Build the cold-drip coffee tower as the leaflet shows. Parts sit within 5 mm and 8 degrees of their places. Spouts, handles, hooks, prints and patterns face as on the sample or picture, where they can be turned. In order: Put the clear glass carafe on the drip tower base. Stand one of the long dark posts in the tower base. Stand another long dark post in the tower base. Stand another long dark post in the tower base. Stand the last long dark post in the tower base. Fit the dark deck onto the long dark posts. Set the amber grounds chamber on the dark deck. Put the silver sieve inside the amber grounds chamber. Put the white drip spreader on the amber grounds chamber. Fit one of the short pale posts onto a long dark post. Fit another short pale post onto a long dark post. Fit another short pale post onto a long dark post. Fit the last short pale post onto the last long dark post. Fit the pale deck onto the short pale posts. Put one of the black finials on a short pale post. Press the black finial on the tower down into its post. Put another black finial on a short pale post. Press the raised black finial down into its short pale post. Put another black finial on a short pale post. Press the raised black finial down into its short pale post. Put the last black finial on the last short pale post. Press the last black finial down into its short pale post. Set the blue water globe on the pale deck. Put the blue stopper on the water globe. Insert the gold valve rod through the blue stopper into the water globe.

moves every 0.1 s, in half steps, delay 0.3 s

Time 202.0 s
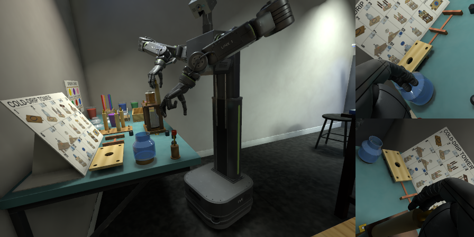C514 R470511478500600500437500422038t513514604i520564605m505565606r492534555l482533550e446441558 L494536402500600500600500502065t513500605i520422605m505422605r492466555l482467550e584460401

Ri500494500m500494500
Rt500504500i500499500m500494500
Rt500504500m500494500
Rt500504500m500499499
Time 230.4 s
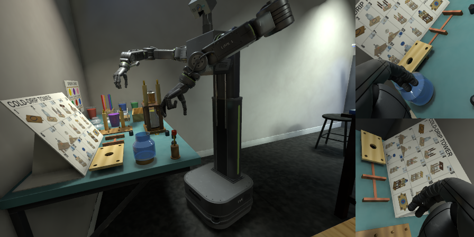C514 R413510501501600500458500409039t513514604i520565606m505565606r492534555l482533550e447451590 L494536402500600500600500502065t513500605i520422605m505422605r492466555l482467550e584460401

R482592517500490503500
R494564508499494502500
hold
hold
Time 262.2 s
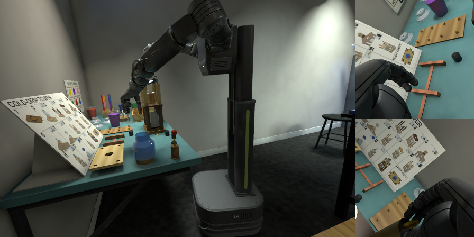C514 R443502506500600500414500448010t513527605i520549605m506550606r492534555l482533550e484435587 L446536428500600500588500453065t513500605i520422605m505422605r492466555l482467550e525460383

Rt500505498i499498499m500497498
Rt500505499i500498500m500496499l501500498
R504504505t500506498i500497499r500500498l501500498
R504512508t500508497m500495498r500500498
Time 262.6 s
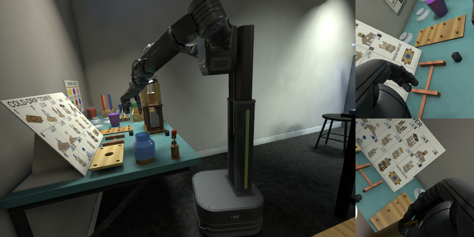C514 R443502506500600500414500448003t513531603i519546604m505547604r492534554l482533548e484435588 L446536428500600500588500453065t513500605i520422605m505422605r492466555l482467550e525460383

R504524508t500509497i499496499r500500498l500500498
R502534507t500510497i499496499m500493497r500500498l500500498
R502538504t500511496i499495498r500500498
R502540501t501514495m499492497r500500498l500500498
R500534500r500501498
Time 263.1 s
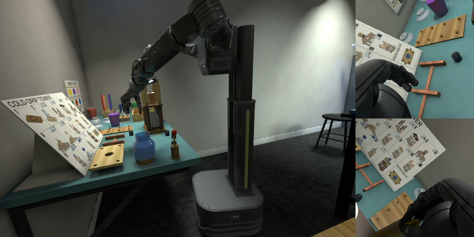C514 R443503506500600500414500448002t513532603i520545604m505547604r492534551l483533546e484435588 L446536428500600500588500453065t513500605i520422605m505422605r492466555l482467550e525460383

Ri499496499l500501499
R500520503
R499514504
R499504504r499501499l500501499
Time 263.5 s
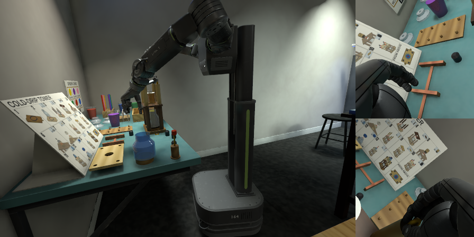C514 R443506506499600499415499448001t513532603i520543604m505547604r492534549l482533544e483437588 L446536428500600500588500453065t513500605i520422605m505422605r492466555l482467550e524460383

R501494506
R502492504
Rt501512496m500493497r500501499
Rt501509496
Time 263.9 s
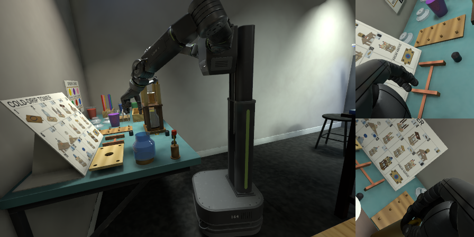C514 R443506506499600500415499448000t513532603i520543604m505547604r492535548l482534543e483437588 L446536428500600500588500453065t513500605i520422605m505422605r492466555l482467550e524460383

Rt500507497i499497498m500494497
R503494502t500505498i499498499m500495497
hold
Rt500507498i499497499m500494497
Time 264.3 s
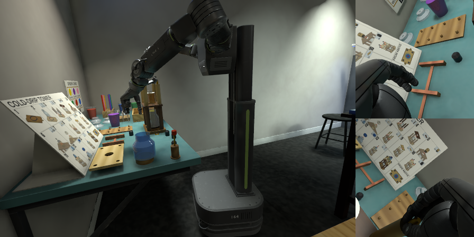C514 R443505506500600500414500448000t514533603i520544605m505548605r491536547l482535543e483437588 L446536428500600500588500453065t513500605i520422605m505422605r492466555l482467550e525460383

R503496500t500509497i499496498m499493497
R504496495
Rt500510497m499492497
hold
R503496500
Rt500508497i499497499
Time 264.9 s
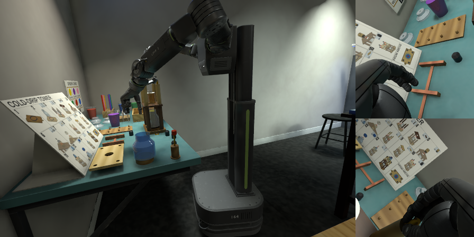C514 R443505506500600500414500448001t513532603i520544604m505547605r492536547l482535542e483437588 L446536428500600500588500453065t513500605i520422605m505422605r492466555l482467550e525460383

Rt500505498i499498500m500494497
Rt500503499i500500501m501495498r500500501l500500501
Rt499502499m501496498
Rt499501500r500499502l500499502
Rt500501500m500498499r500500501l500500501 Lt500497500i500504500m500505500
Rt500501500m499500500r500500499l500500499
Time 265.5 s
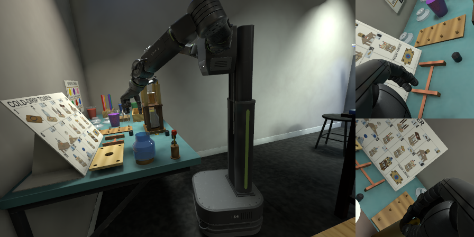C514 R443505505500600500414500448002t513532604i520544605m505547606r492536547l482535543e483437587 L446536428500600500588500453065t513500605i520422605m505422605r492466555l482467550e525460383

Rt500501499i500501499m499501500 Lt500497500i500504500m500505500
Rt500500499i500502500m499502500 Lt500497500i500504500m500504500
Rt500498500i500503500m500503500 Lt500497500
Rt500497500i500503500m500503500 Lt500497500
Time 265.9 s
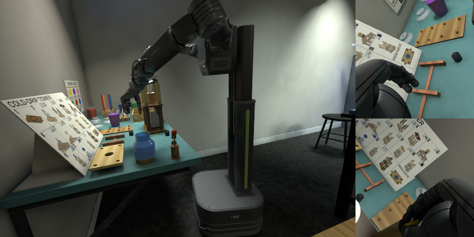C514 R443505505500600500414500448003t513530605i520545605m505547606r492535548l481535544e483437587 L446536428500600500588500453060t513498605i520425605m505425605r492466555l482467550e525460383

Rt500491500i500510500m500509499r500500502l501499503 Lt500499500i500499500
Rt500487500i500514500m500512499r500499503 Lt500496500i500502500m500503500r500500499
Rt500490501i500513501r500499506l501499505 Lt500499500i500501500m500500499r499500500
Rt500494500r500499505 Lt500499500m500501500
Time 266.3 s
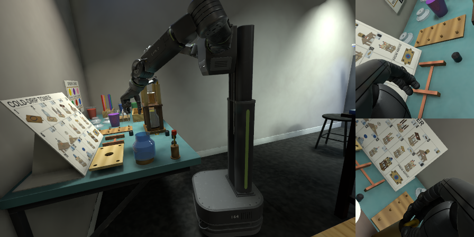C514 R443505505500600500414500448009t513528604i520548605m505551606r492535547l481535543e483437587 L446536428500600500588500453053t513494605i520429605m505429605r492466555l482467550e525460383

Ri500503500l500500502 Lm500498500
Rr500499502l500500501 Lm500499500
Rm501500500r500500502l500500501 Lr501500500
hold
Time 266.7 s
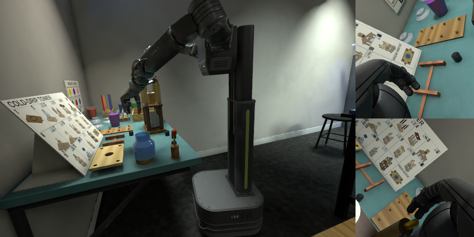C514 R443505505500600500414500448032t513517605i520561606m505562605r492534552l482533547e483437587 L446536428500600500588500453050t513493605i520429605m505430605r491466555l482467550e525460383

R503490502l500500501e502490497 L496500495500496500500
R502474504l500500501 L489504482500490500500e496510499
R501450516 L474512461500480500500
R501430536 L460520437500470500500
R501436566 L446528419499460502500
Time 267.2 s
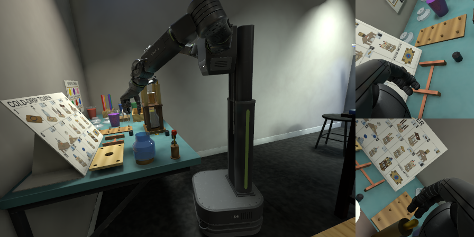C514 R443504505500600500414500448033t513517604i520562605m506562605r492534555l482533549e483436587 L446536428500600500589500454051t513493605i520429605m505429605r492466555l482467550e525460383

R500464600 L438532406499454502500
R500498623e554516595 L433532400499452502500
R499524634e558530599 L430532397499450502500
R500536637e562538597 L433538400499448502500
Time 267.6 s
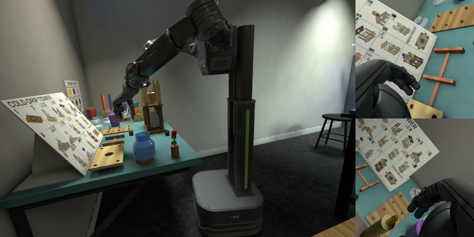C514 R443494514499600500414499448033t513517604i520562605m506562605r492534555l482533550e489432595 L438540416501600500596500472051t513493605i520429605m505429605r492466555l482467550e522463384

R498542636e564544591 L440548407499448502500
R500542637e569548584 L450560423499450502500
R501544636e571548576 L463574442497452500500
R501544636e571556568 L476576465497458500500
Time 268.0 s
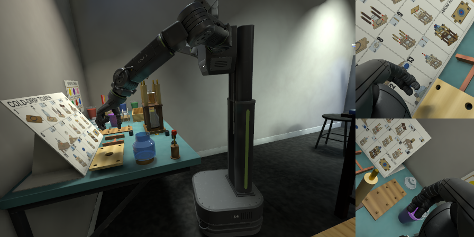C514 R442499535500600499415499448033t513517604i520562605m506562605r492534555l482533550e499438612 L427547400501600501600499499051t513493605i520429605m505429605r492466555l482467550e514466388

R501542636e573562562 L487566480496466502500
R500542637 L496548492498476503500
R500542637 L500528497
R500544637
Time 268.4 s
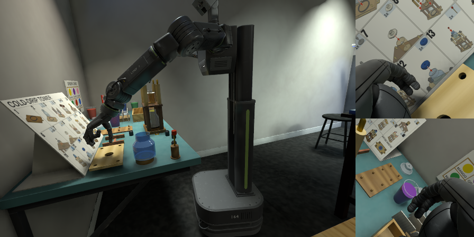C514 R442505554500600499415499448033t513517604i520562605m506562605r492534555l482533550e508444621 L422557393501600501598499521051t513493605i520429605m505429605r492466555l482467550e508471393

R500544637
R499544632
R499546622
R501548598
